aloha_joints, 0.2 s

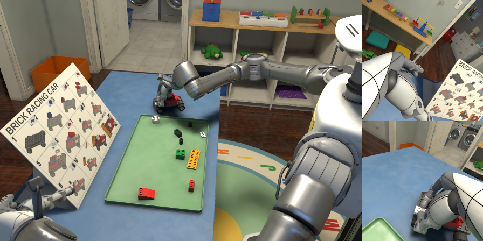R joints 68 41 -67 103 36 -94 125, 741 -110 802, 26 25 -93, 70 -71 1, 1, tips 18 39 122, 19 64 124, 7 48 68, -11 47 60. L joints 9 61 45 85 -94 84 -126, 537 579 995, 47 -79 -40, -77 -59 26, 104, tips 9 10 133, 25 -112 135, 6 -113 135, -11 -113 131. Torso joints 521. Camera 88 778 1459, 43 -71 -56, -85 -53 2
[0.161, 1.065, 0.779, 1.490, -1.642, 1.466, -2.208, 1.00, 0.009, 0.010, 0.133, 0.025, -0.112, 0.135, 0.006, -0.113, 0.135, -0.011, -0.113, 0.131, 1.195, 0.707, -1.174, 1.804, 0.625, -1.633, 2.185, 0.01, 0.018, 0.039, 0.122, 0.019, 0.064, 0.124, 0.007, 0.048, 0.068, -0.011, 0.047, 0.060, 0.521]

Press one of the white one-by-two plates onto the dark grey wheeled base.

[0.162, 1.065, 0.778, 1.489, -1.643, 1.466, -2.207, 1.00, 0.009, 0.010, 0.133, 0.025, -0.112, 0.135, 0.006, -0.113, 0.135, -0.011, -0.113, 0.131, 1.190, 0.706, -1.178, 1.801, 0.616, -1.627, 2.188, 0.00, 0.019, 0.046, 0.120, 0.020, 0.056, 0.120, 0.007, 0.049, 0.068, -0.011, 0.047, 0.060, 0.521]
